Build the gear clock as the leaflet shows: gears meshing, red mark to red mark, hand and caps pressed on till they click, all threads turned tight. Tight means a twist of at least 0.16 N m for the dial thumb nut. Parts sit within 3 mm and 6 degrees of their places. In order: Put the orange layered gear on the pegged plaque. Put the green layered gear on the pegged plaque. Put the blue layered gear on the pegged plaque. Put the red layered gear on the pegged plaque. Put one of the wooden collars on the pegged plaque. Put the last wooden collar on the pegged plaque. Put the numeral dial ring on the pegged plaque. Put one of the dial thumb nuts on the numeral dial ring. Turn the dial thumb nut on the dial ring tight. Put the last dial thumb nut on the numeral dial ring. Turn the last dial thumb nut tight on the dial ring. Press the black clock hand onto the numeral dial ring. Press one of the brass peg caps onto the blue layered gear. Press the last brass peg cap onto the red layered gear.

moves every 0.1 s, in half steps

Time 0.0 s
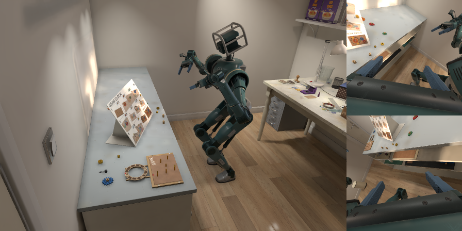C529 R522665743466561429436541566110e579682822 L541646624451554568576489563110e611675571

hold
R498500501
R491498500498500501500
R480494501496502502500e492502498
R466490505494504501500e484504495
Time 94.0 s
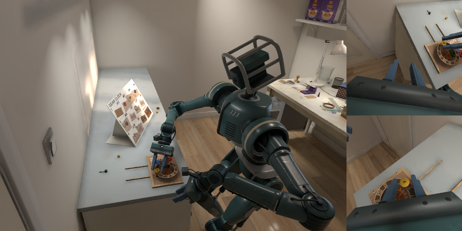C529 R482695465478566428404500529036e506670578 L504682414436574520530500595032e606643368

hold
hold
R500500500502500499500
R500500500508500498500
R500500500516500496500
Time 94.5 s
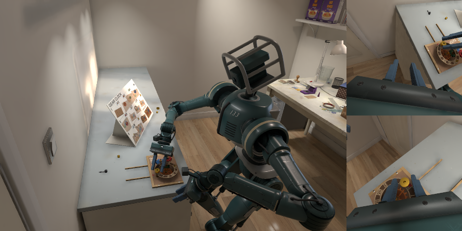C529 R482695465479569431404500529036e505669577 L504682414436574520530500595032e606643368

R498502501523502492500
R498504501529502491500
R501504502531500490500
R501502502533500489500
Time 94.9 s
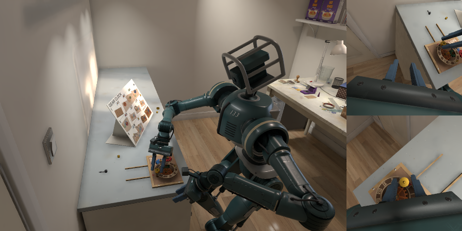C529 R482696465484584448404500530036e501663569 L504682414436574520530500595032e606643368

R499502503534500491500
R499502503534500491500
R499502503533500489500
R500502504533500489500
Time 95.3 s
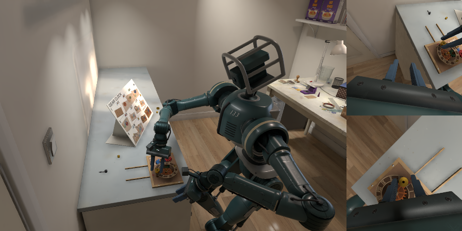C529 R482696466491595471404500529036e497656557 L504682414436574520530500595032e606643368

R502502504534500491500
R501502502532500492500
R499502503531502490500
R499500503525502491500
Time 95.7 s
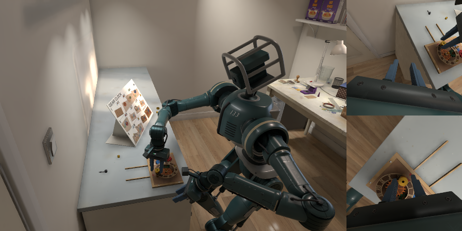C529 R482697466498600495404500530036e497651544 L504682414436574520530500595032e606643368

R501500502516500496500
R501500502508500498500
hold
hold
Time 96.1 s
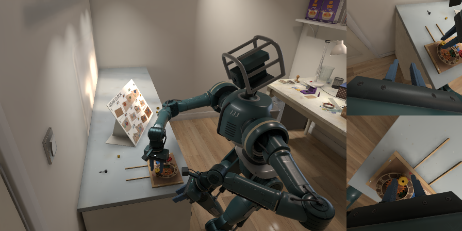C529 R483697467500600500404500530036e497649540 L504682414436574520530500595032e606643368

R500500500500494500495
R500502500500470500500
R499502498500442500500
R499500498500420500500
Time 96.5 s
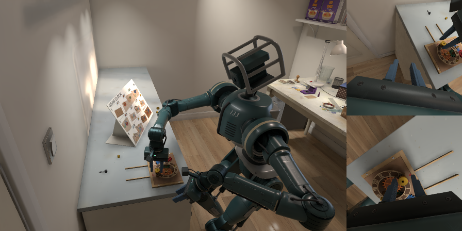C529 R482697466500600500400500499033e497648540 L504682414436574520530500595032e606643368

R500500500502408499500
R501500502501402497500
R502500499499402498500
R500502500500402500500
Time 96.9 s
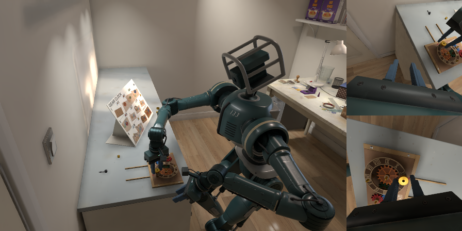C529 R483697466500600500428500431031e497646541 L504682414436574520530500595032e606643368

R500502500502400499500
R500500500501400497500
R502500499501402497500
R500500500502402499500
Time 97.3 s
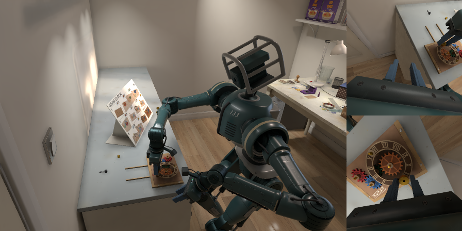C529 R483697466500600500495500400031e497644540 L504682414436574520530500595032e606643368

R499500498500400500500
R500500500499400498500
R500500500501402497500
R502500499502402499500
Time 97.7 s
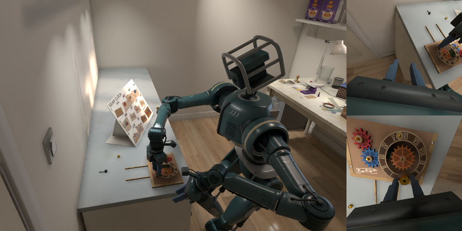C529 R483697466500600500565500424031e496643541 L504682414436574520530500595032e606643368

R502500499500404500500
R500500500500420500500
R500502500502446499489
R500502500502498499500
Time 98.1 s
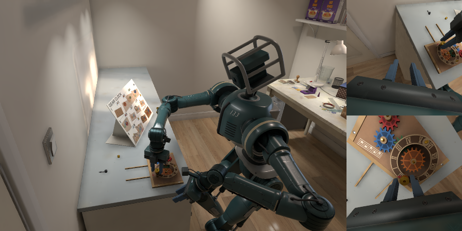C529 R483698466500600500594500465031e496642540 L504682414436574520530500595032e606643368

R500500500500550500500
R500500500498584501500e501514502
R500500500498600501500
R500500500499604503500
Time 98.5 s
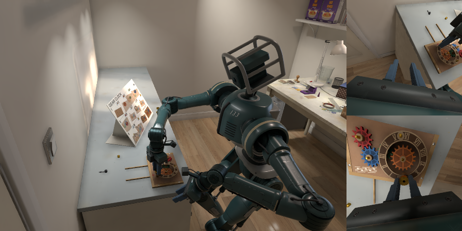C529 R483698466500600500553500415023e497644540 L504682414436574520530500595032e606643368

R500500500501604502500
R502500499500604500500
R502500499498604501497
R501500497499604503500
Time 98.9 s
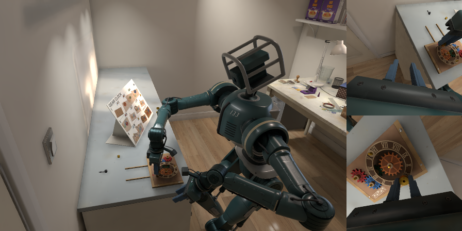C529 R483698466500600500476500403023e497645540 L504682414436574520530500595032e606643368

R501500497499604503500
R501500497498604501500
R501500497498604501500
R500500496499604503500
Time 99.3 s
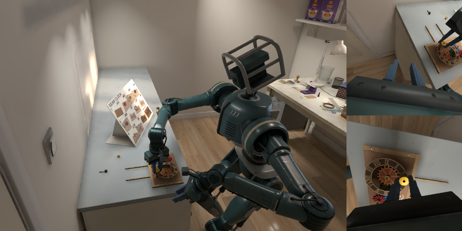C529 R483698467500600501414501450023e497646540 L504682414436574520530500595032e606643368

R500500496497604504500
R500500496496604502500
R500500496496604502500e503516496
R499500494499604503500
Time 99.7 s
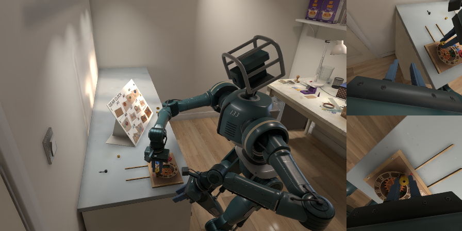C529 R483698467500600501404500527023e497648540 L504682414436574520530500595032e606643368

R499500494499604503500
R497500495497604504500
R498500496497604504500
R498500496497604504500
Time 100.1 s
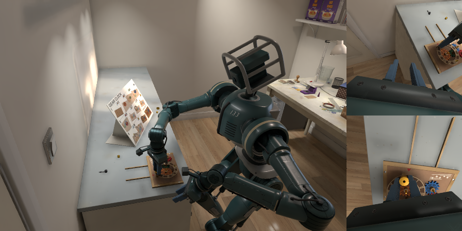C529 R483698467500600501452500588023e498651540 L504682414436574520530500595032e606643368

R498500496499604503500
R498500496498604501500
R498500496499606503500
R498500496499606503500e506520494
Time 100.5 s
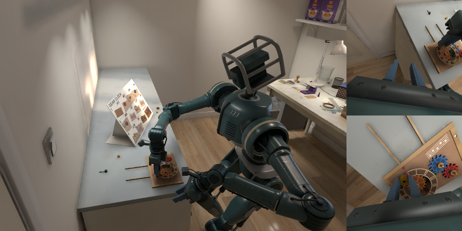C529 R483698466500600501530499595023e499653539 L504682414436574520530500595032e606643368

R498500496497604504500
R498500496499604503500
R501500497498600501500
R501500497498584501500
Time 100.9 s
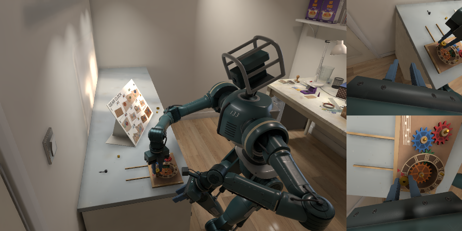C529 R483698466501600500588499548023e500657538 L504682414436574520530500595032e606643368

R501500497499562503500
R501500497499534503500
hold
hold
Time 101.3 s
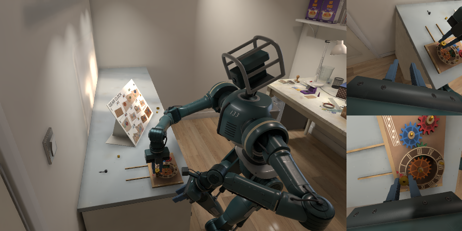C529 R483698466500600500596500527023e500658538 L504682414436574520530500595032e606643368

R501500497499468498509
R501500497499436498500
R499500498500414500500
R498500501502400499500
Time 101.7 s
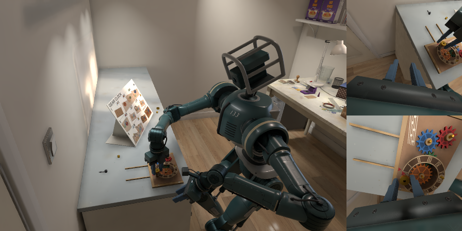C529 R483698466500600500571500571032e500656538 L504682414436574520530500595032e606643368

R500500500501396497500
R500500500499396498500
R499500503500396500500
R498498501502396499500
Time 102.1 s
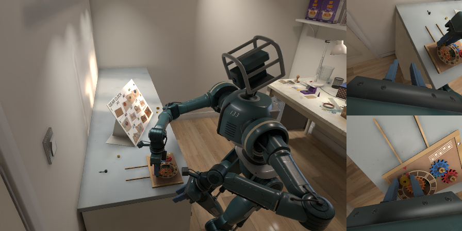C529 R483698466500600500498500600032e498653539 L504682414436574520530500595032e606643368

R500500500502396499500
R500500500501396497500e499494503
R500500500501396497500
R500500500499396498500
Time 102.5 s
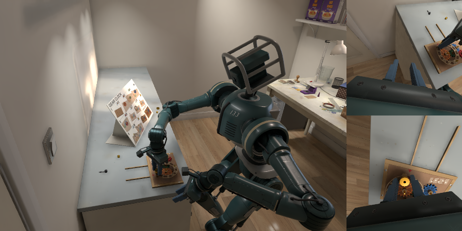C529 R483698466500600500427500568032e498650539 L504682414436574520530500595032e606643368

R500500500500396500500
R500500500502396499500
R499498498501396497500
R500500500501396497500
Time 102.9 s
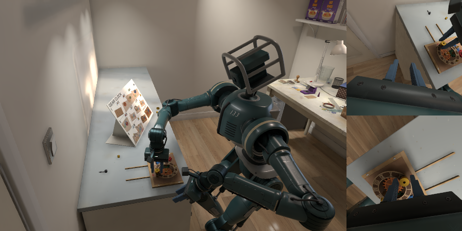C529 R483698466500600500400500495032e497648540 L504682414436574520530500595032e606643368

R501500502499396498500
R500498500499396498500
R500500500502396499500
R500500500502396499500
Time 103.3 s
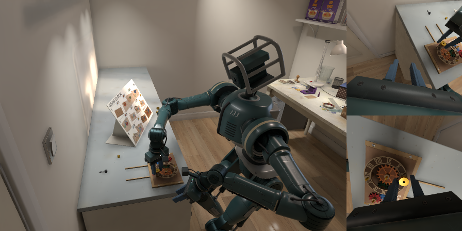C529 R483698466500600500434500425032e497646540 L504682414436574520530500595032e606643368

R500500500499396498500
R498500501499396498500
R498500501502394499500e500498500
R500500500502396499500
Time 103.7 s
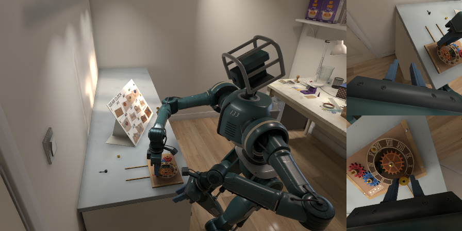C529 R483698466500600500509500400032e497644540 L504682414436574520530500595032e606643368

R502500499502396499500
R500498500502396499500
R500500500501396497500
R500500500501398497500
